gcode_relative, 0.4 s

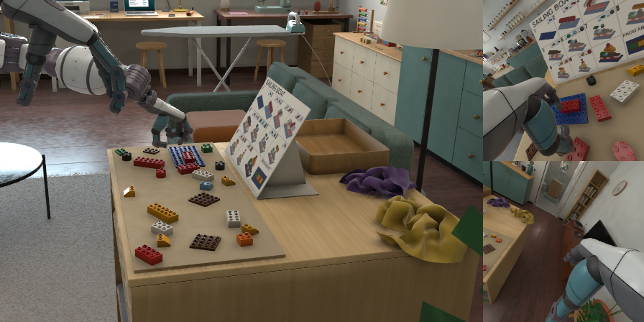R 632 -366 486, -1 0 -100, 100 0 -1, 119, tips 21 -14 152, 30 130 154, 6 130 155. L 661 618 70, 0 -1 -100, -78 -63 0, 23, tips 25 -28 133, 25 -88 135, 9 -55 92. Base. Camera 909 -1314 736, -1 94 -35, 100 2 2

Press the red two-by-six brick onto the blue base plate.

T2 G91 G1 X-57.9 Y-20.6 Z0.9 A0.7 B-0.2 C25.2 S22.8
